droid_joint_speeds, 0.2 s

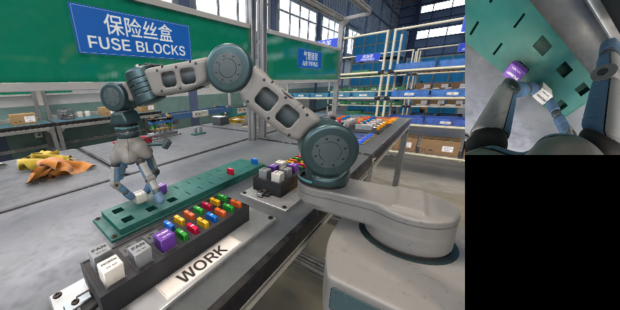R joints -1 -28 42 64 1 74 -59, 654 238 56, 0 0 -100, 5 100 0, 26, tips 0 -22 158, 123 0 139, 0 23 158, -123 0 138. Torso joints 584. Base. Camera 69 504 326, 62 -73 -29, -77 -64 -4

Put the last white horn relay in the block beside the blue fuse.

[-0.06, 0.06, -0.10, -0.14, 0.01, 0.24, -0.02, 0.94, 0.000, 0.020, -0.010, -0.015, 0.000, 0.010, 0.000, -0.030, -0.015, 0.027, 0.000, 0.017, 0.000, 0.000, 0.000, 0.00]
